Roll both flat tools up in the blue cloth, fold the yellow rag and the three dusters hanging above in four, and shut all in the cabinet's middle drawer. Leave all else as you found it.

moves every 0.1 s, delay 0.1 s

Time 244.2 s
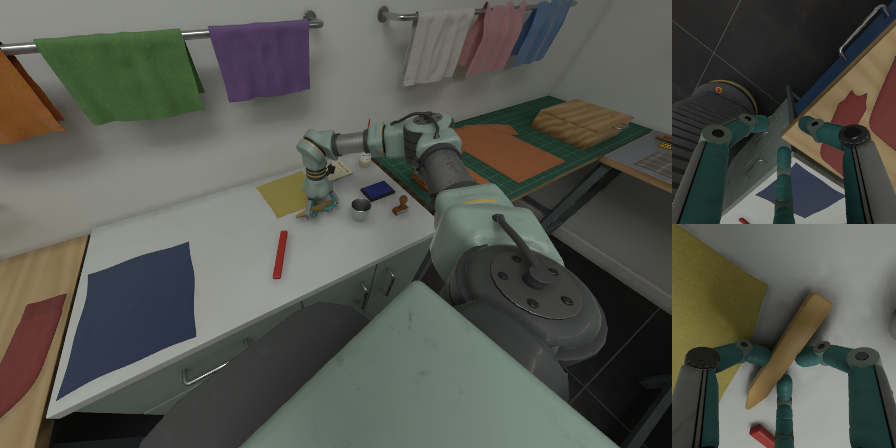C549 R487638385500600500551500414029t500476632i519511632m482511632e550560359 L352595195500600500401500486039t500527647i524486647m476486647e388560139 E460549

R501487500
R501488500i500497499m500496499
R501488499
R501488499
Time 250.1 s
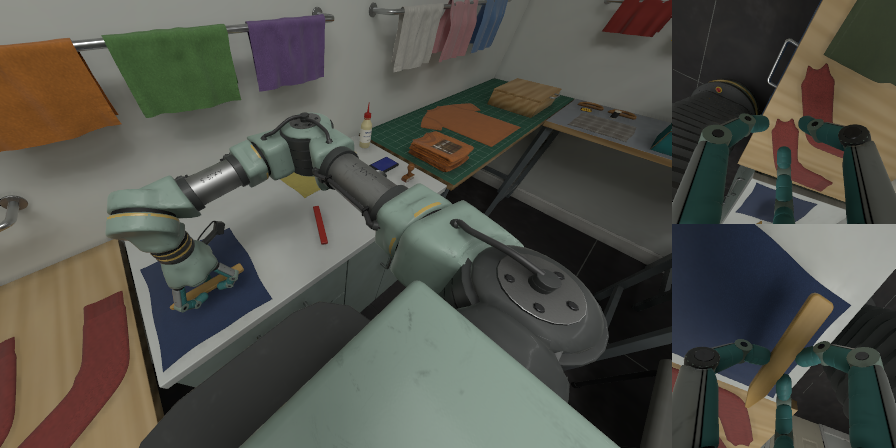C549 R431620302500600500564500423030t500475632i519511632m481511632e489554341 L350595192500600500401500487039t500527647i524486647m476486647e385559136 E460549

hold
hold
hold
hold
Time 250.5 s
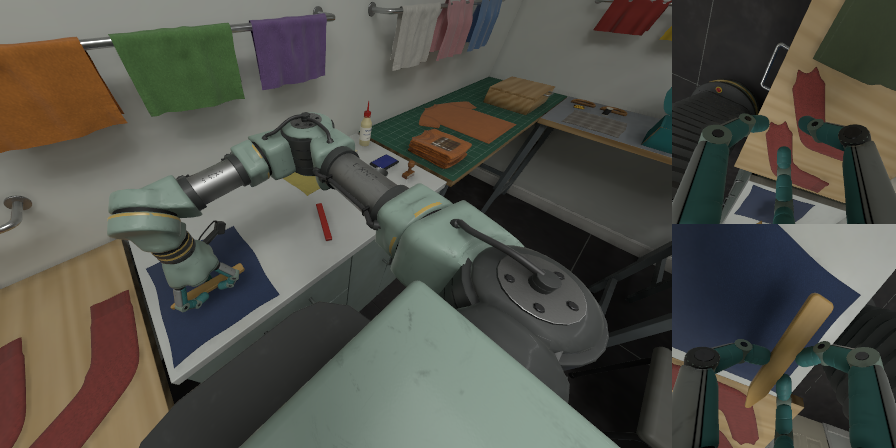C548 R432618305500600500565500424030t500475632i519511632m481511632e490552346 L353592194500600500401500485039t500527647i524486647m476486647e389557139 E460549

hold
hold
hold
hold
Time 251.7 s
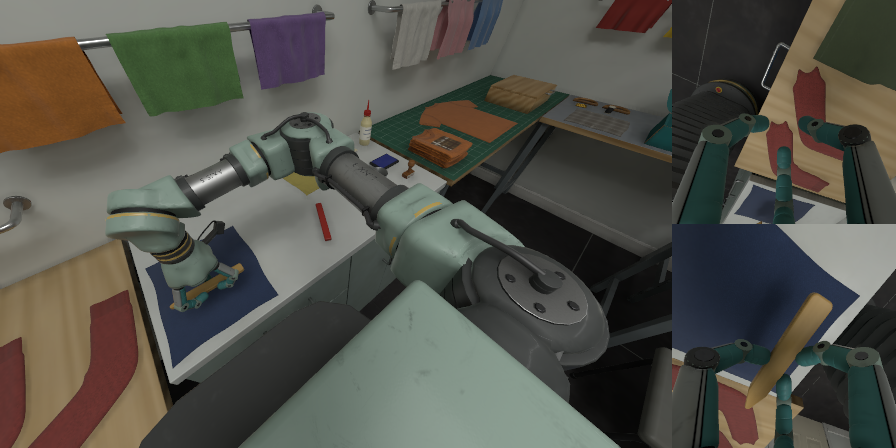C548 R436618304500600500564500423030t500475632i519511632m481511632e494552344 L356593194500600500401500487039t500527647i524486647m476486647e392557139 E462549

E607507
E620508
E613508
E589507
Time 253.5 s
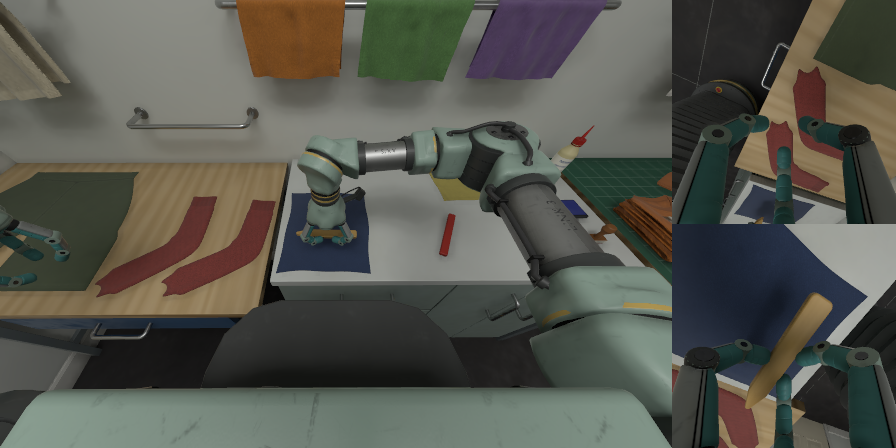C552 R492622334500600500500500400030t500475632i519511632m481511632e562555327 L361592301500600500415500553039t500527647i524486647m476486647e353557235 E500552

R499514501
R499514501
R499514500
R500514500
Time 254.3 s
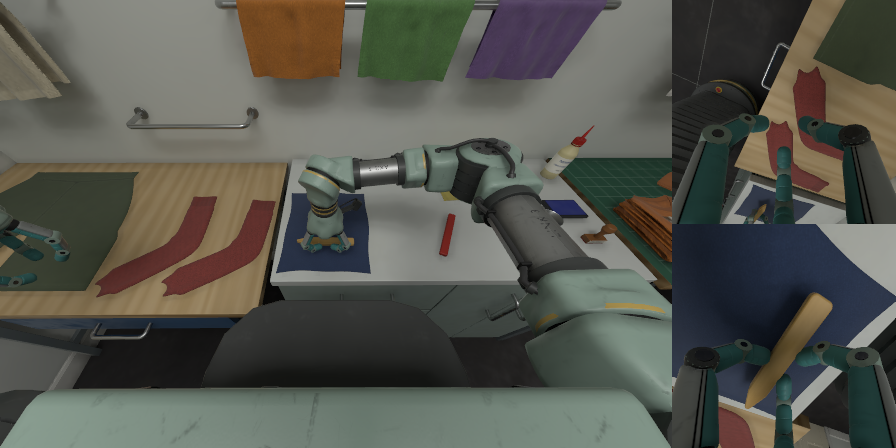C552 R492632335500600500500500400030t500475632i519511632m481511632e561561326 L361592301500600500415500553039t500527647i524486647m476486647e353557235 E500552

R501512499
R500510499
R501507499
hold
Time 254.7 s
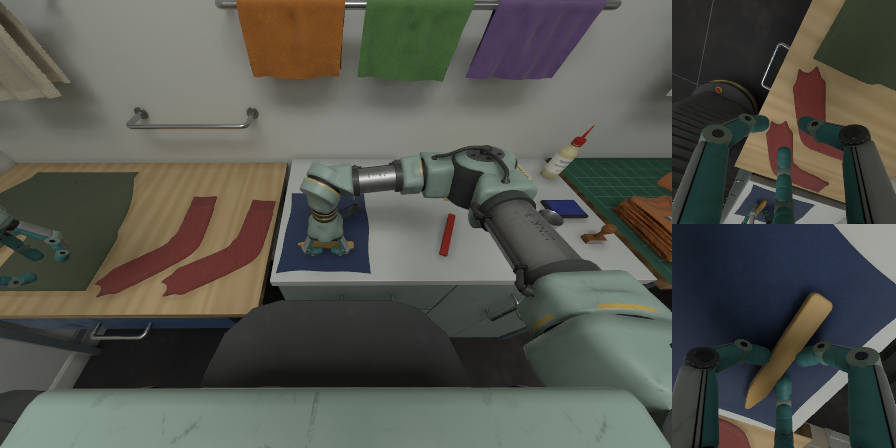C552 R492636335500600500500500400030t500475632i519511632m481511632e560564326 L361592301500600500415500553039t500527647i524486647m476486647e353557235 E500552

R501501499
hold
hold
hold
Rt500503499m501498499
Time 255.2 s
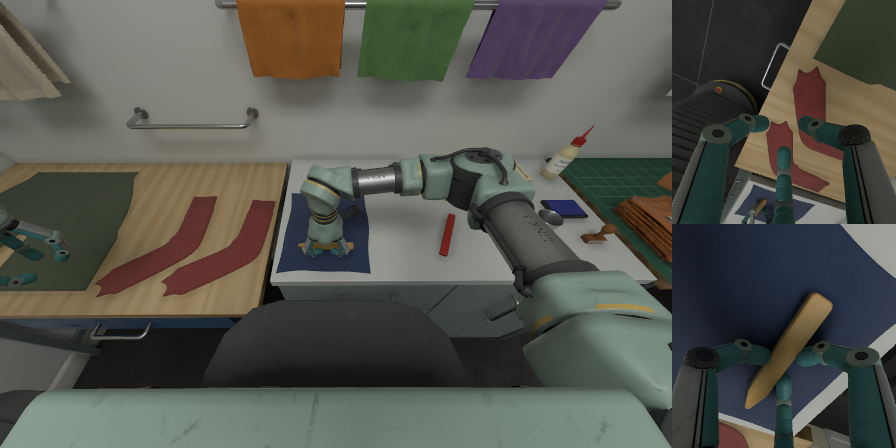C552 R492637335500600500500500400030t500475632i519511632m481511632e560565326 L361592301500600500415500553039t500527647i524486647m476486647e353557235 E500552

Rt500501500i500499500m500499500
Rt500499500i501500500m499500500
Rt500498500i502501500m498501500
Rt500497499i503502500m496502500
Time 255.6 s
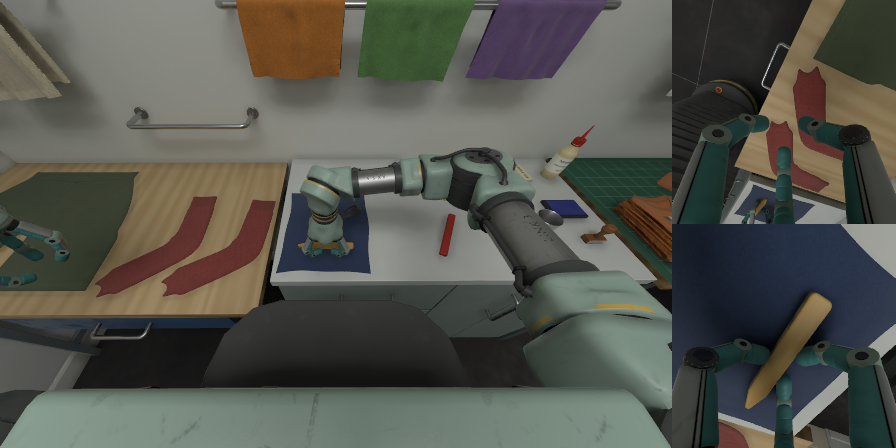C552 R492637335500600500500500400032t500474633i520511632m480511632e560565326 L361592301500600500415500553039t500527647i524486647m476486647e353557235 E500552

Rt500496500i504503500m496502500
Rt500495500i506503500m494503500
Rt500497500
Rt500499500i503502500m497502500
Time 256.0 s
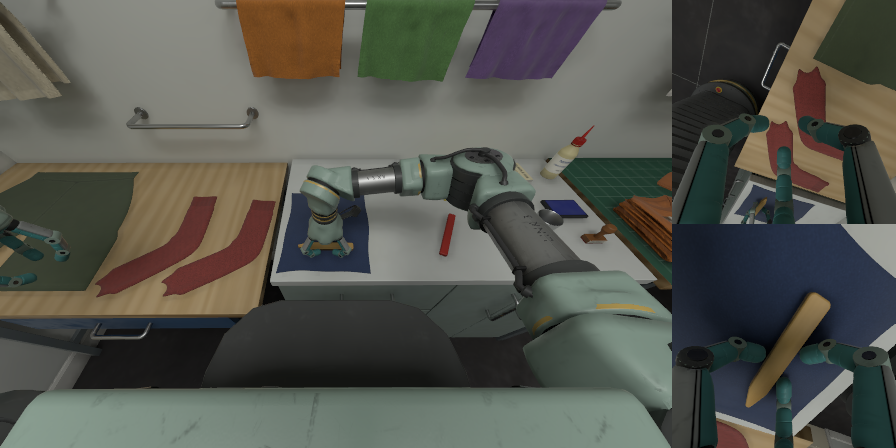C552 R492637335500600500500500400043t500469633i525514632m475514632e560565326 L361592301500600500415500553039t500527647i524486647m476486647e353557235 E500552

hold
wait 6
R501492499
R502485499
R503473499
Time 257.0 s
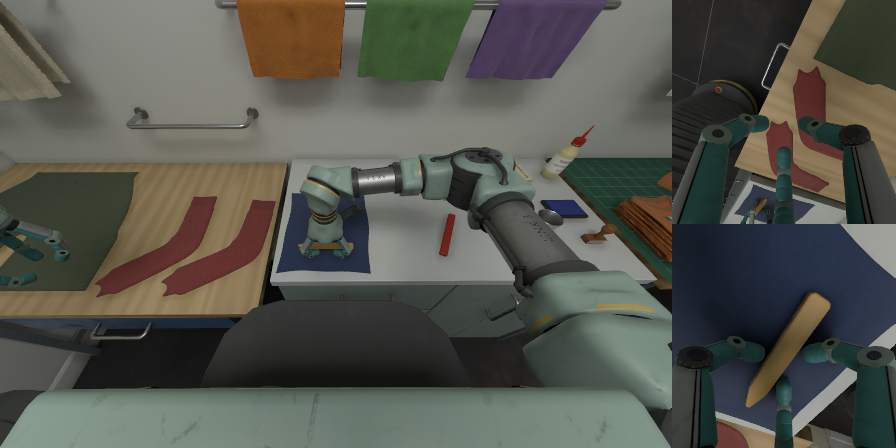C552 R492636335500600500500500400046t500469633i526516632m473515632e560563326 L361592301500600500415500553039t500527647i524486647m476486647e353557235 E500552

R505465499500498500500
R509464499500494500500
R516469501500489500500
R527476502500484500500
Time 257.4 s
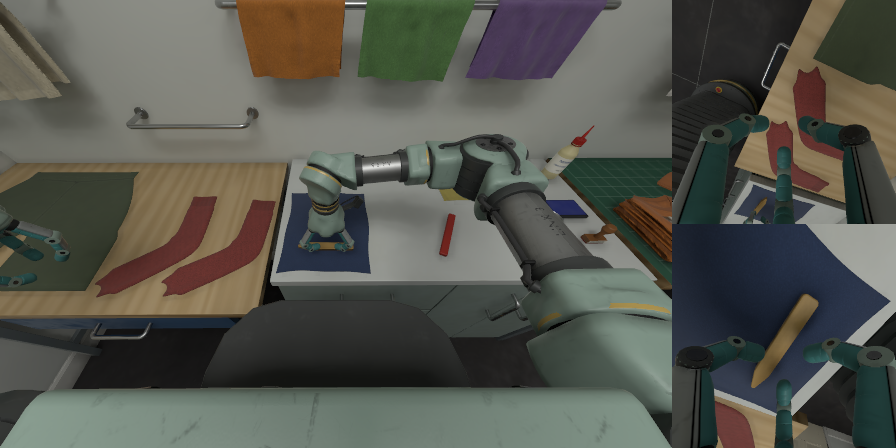C552 R493627335500600500502500400046t500469633i526516632m473515632e562558326 L361592301500600500415500553039t500527647i524486647m476486647e353557235 E500552

R539481505500481500500
R551484508500479500500
R560487510500479500500
R565489510500479500500
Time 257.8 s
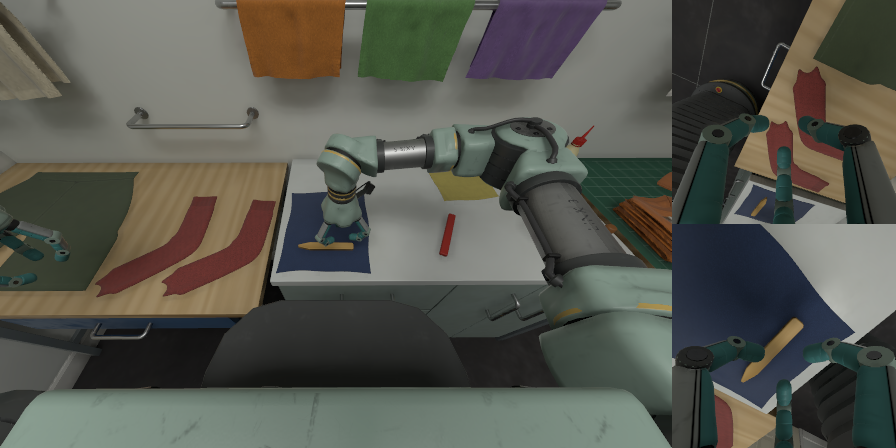C552 R503621337500600500521500402046t500469633i526516632m473515632e572551325 L361592301500600500415500553039t500527647i524486647m476486647e353557235 E500552

R566491510500479500500
R565494509500479500500
R562496509500479500500
R561499508500480500500
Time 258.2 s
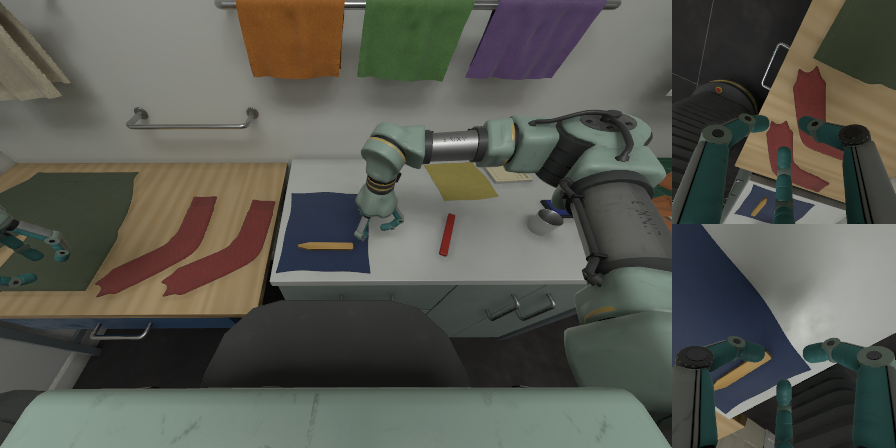C552 R526618341500600500546500411046t500469633i526516632m473515632e594545317 L360592301500600500415500553039t500527647i524486647m476486647e352557235 E500552

R561500508500480500500
R562501508500481500500
R562502508500481500500
R562504508500481500500
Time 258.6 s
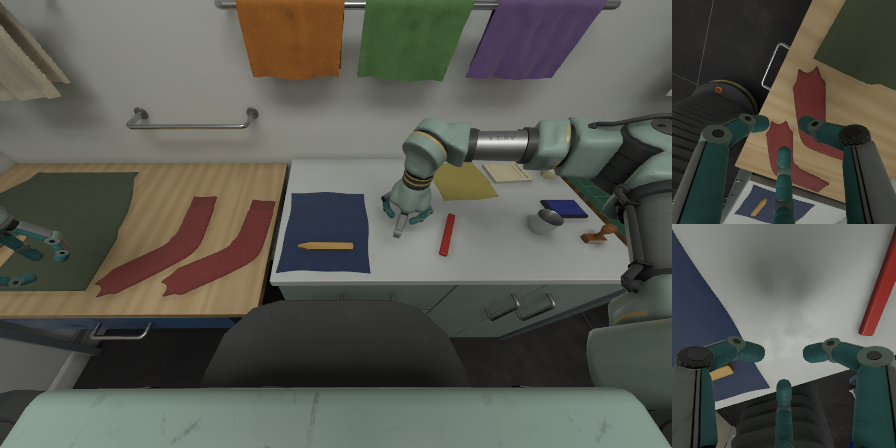C552 R546618344500600500564500423046t500469633i526516632m473515632e608544308 L360592301500600500415500553039t500527647i524486647m476486647e352557235 E500552

R561505508500481500500
R559507507500481499500
R556508506500481499500
R550509505501482500500
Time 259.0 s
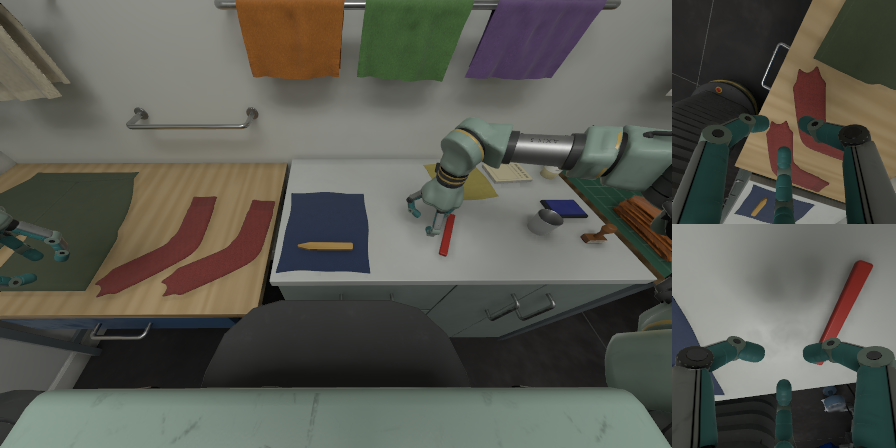C552 R565620347500600500579500439046t500469633i526516632m473515632e617544300 L360592301500600500415500553039t500527647i524486647m476486647e352557235 E500552

R544510503500483500500
R535513501500486500500
R527515500500490500500
R518516499
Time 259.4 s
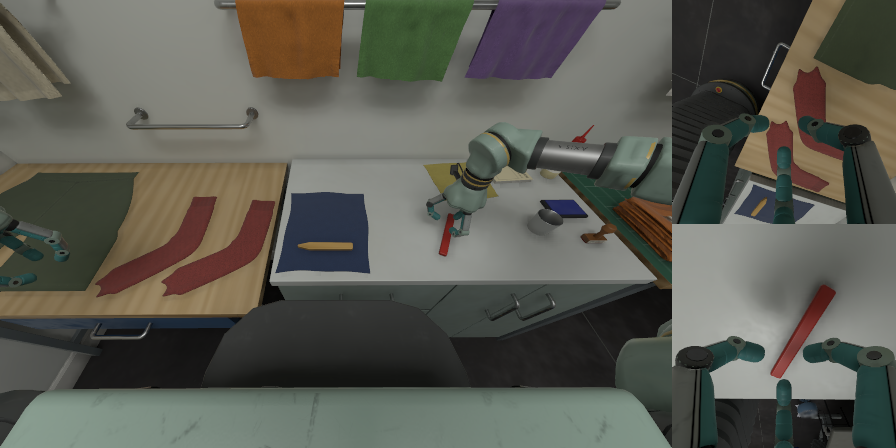C552 R579624348500600500589500454046t500469633i526516632m473515632e622545295 L360592301500600500415500553039t500527647i524486647m476486647e352557235 E500552

R511515499
R506510499
hold
hold
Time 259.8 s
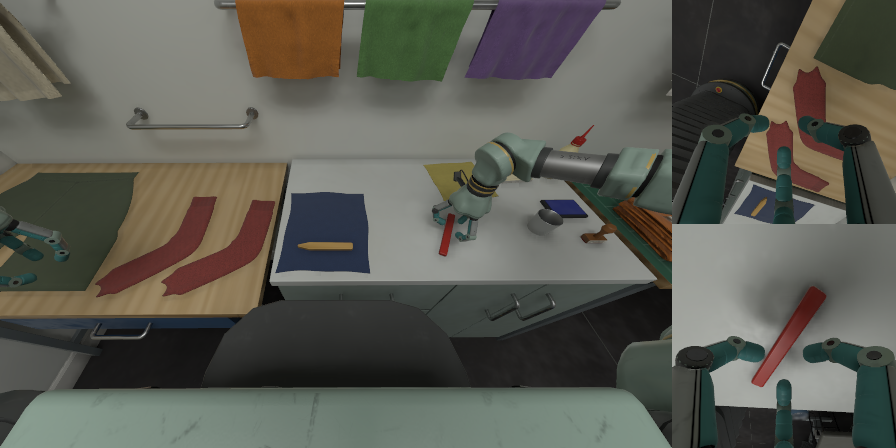C552 R582629348500600500590500457046t500469633i526516632m473515632e622547294 L360592301500600500415500553039t500527647i524486647m476486647e352557235 E500552

hold
R500501499
R500504499
R500507499
R501508499
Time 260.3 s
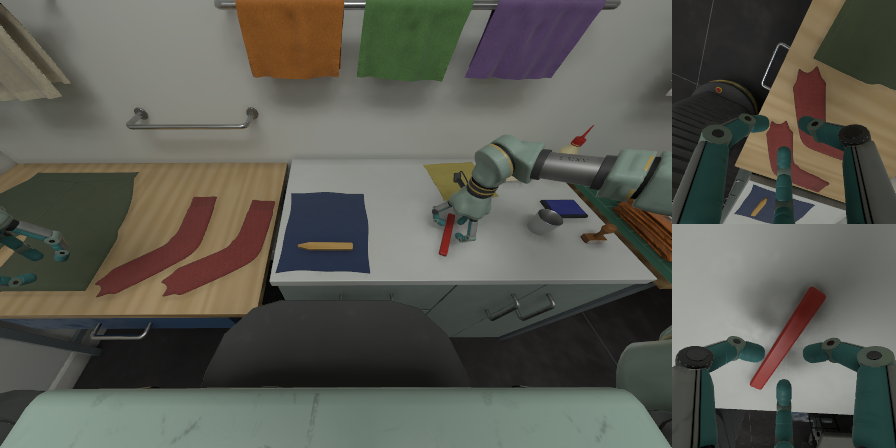C552 R582630348500600500590500457046t500469633i526516632m473515632e622548294 L360592301500600500415500553039t500527647i524486647m476486647e352557235 E500552

R501509499
R501509499
R500510499
R500510499
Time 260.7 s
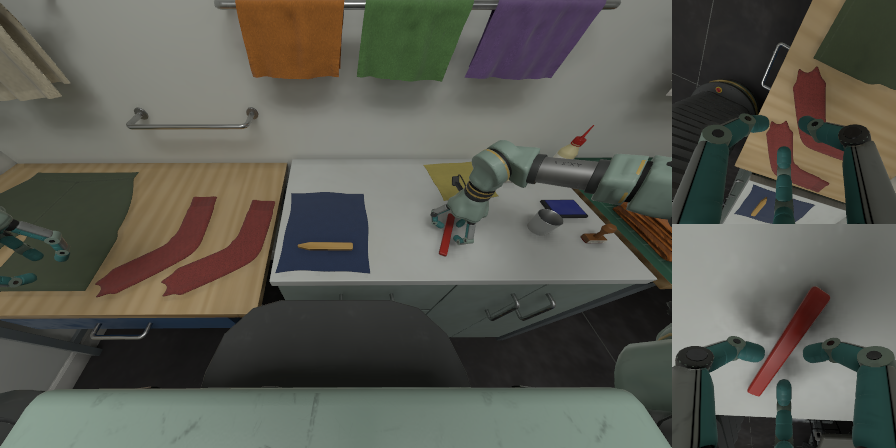C552 R582633348500600500590500456046t500469633i526516632m473515632e622550295 L360592301500600500415500553039t500527647i524486647m476486647e352557235 E500552

R500510499
R500509499
R500508499
R500506499
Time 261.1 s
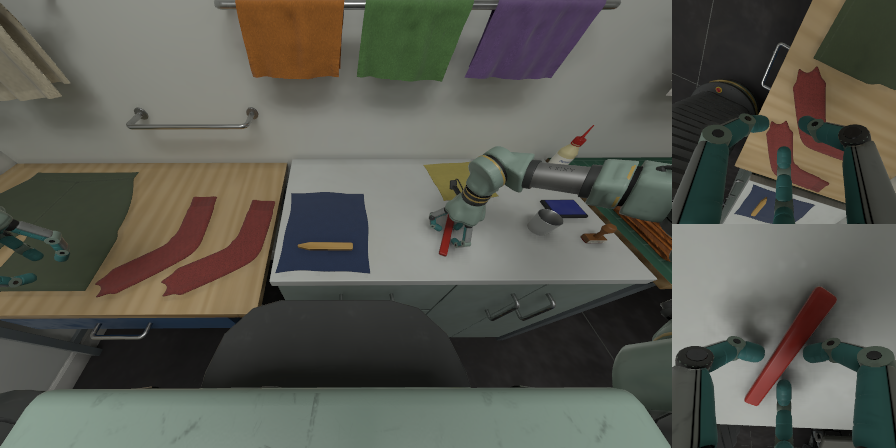C552 R582636348500600500590500457046t500469633i526516632m473515632e622552295 L360592301500600500415500553039t500527647i524486647m476486647e352557235 E500552

R501504499
hold
hold
Rt500503500i497498500m503498500
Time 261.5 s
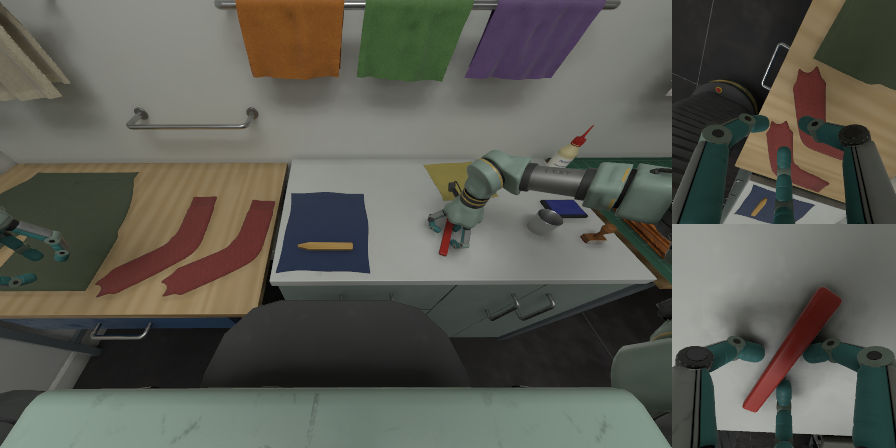C552 R582638348500600500590500457046t500469632i526516632m474515632e621552295 L360592301500600500415500553039t500527647i524486647m476486647e352557235 E500552

Rt500504500m504498500
Ri496497500
Rt500505501i497498501m504498501
Ri497498501
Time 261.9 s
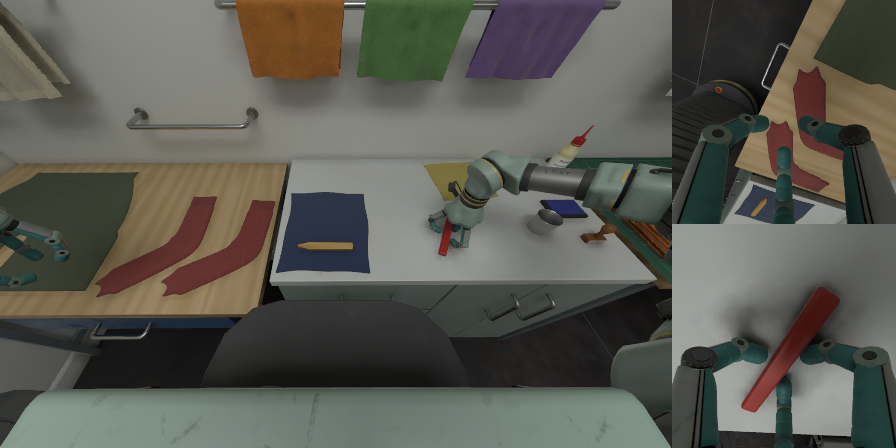C552 R582638348500600500590500457037t500473632i522513632m478513632e622552295 L360592301500600500415500553039t500527647i524486647m476486647e352557235 E500552

Rt500504500i496498500m504498500
Rt500503500i496497500m504497500
Rt500498500i496497500m504497500
Ri496497500m499500500
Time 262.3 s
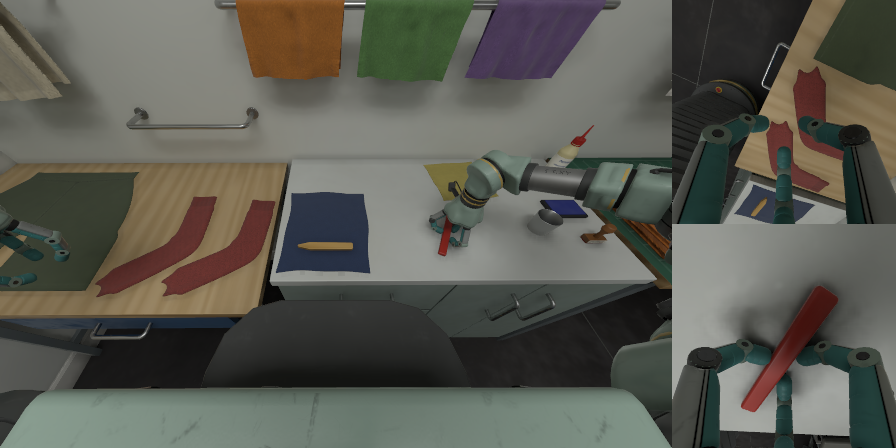C552 R582638348500600500590500457029t500475633i518511633m482511633e622552295 L360592301500600500415500553039t500527647i524486647m476486647e352557235 E500552

Ri496497500
Rt500502499i499499499m502499499
Rt500505498i498498498m506497498
hold
Rt500505499i497498499
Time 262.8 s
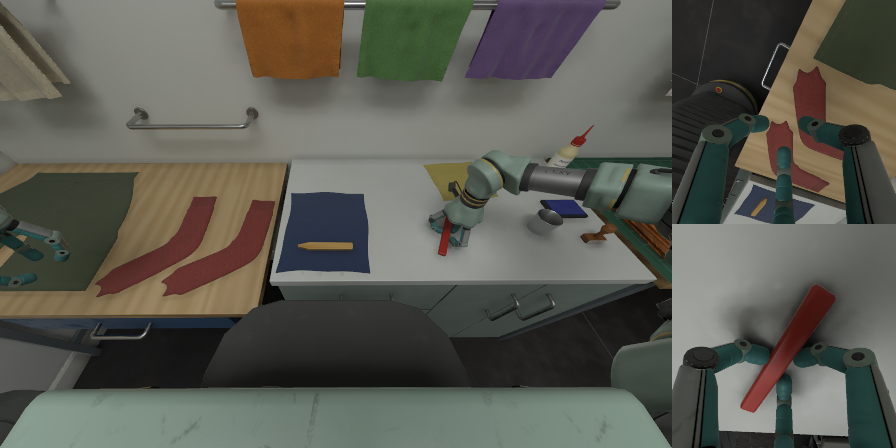C552 R582638348500600500590500457026t500475632i517510632m484510632e622552295 L360592301500600500415500553039t500527647i524486647m476486647e352557235 E500552

Rt500504499m502497499
Ri498497499m501497499
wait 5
Rm501496499
hold
hold
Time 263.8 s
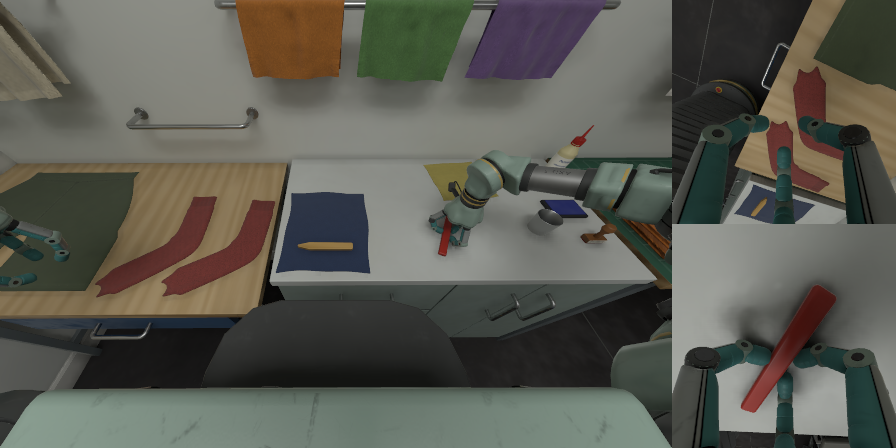C552 R582638348500600500590500457025t500476632i516510632m484510632e622552295 L360592301500600500415500553039t500527647i524486647m476486647e352557235 E500552

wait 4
R501496498i499496499m500496499
R501490498
R501482499
R500475499
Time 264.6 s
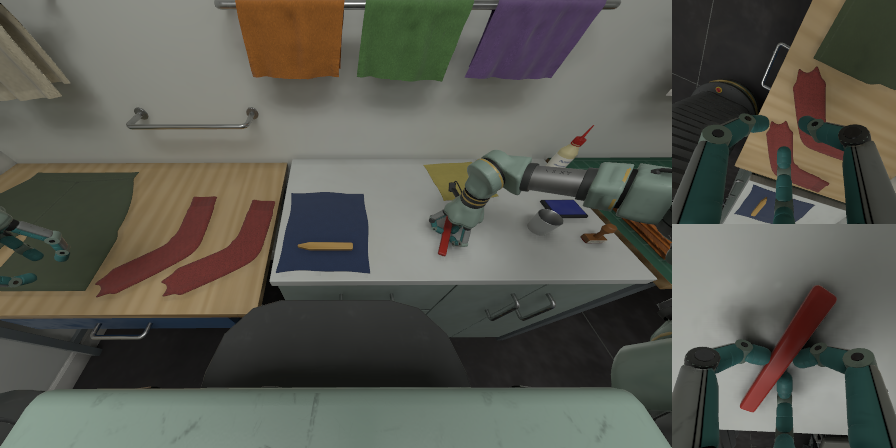C552 R582636348500600500590500457025t500476632i516510632m484510632e622551295 L360592301500600500415500553039t500527647i524486647m476486647e352557235 E500552

R498474499500503500500
R495477498500507500500
R489481498500511500500
R481483497500514500500
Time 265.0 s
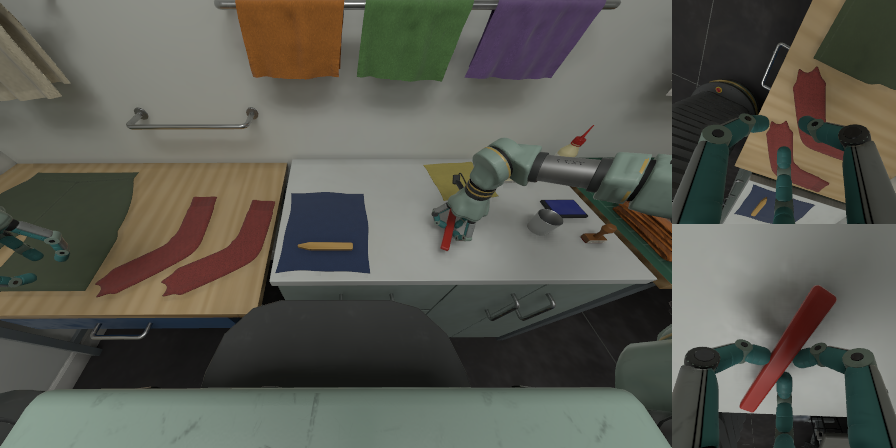C552 R581629348500600500588500453025t500476632i516510632m484510632e622548294 L360592301500600500415500553039t500527647i524486647m476486647e352557235 E500552

R471484496500515500500
R463486494500515500500
R456487493500515500500
R452489493500515500500
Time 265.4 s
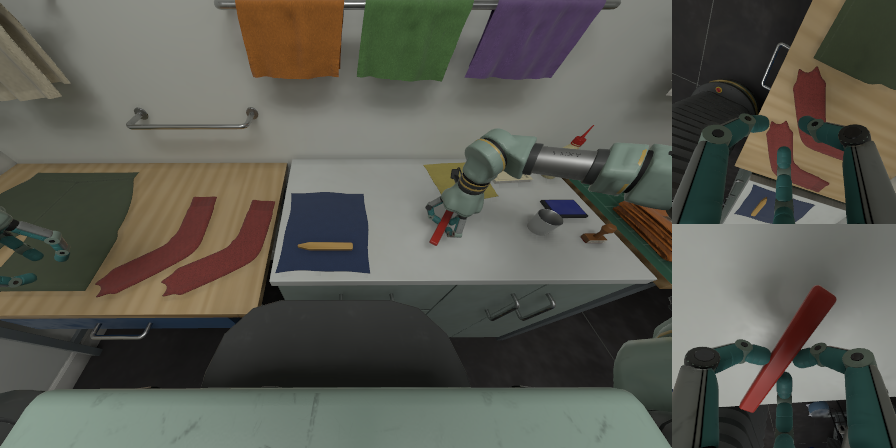C552 R574625347500600500581500441025t500476632i516510632m484510632e620546297 L360592301500600500415500553039t500527647i524486647m476486647e352557235 E500552

R447490493500515500500
R445491492500515500500
R443492491500515500500
R444493491500515500500
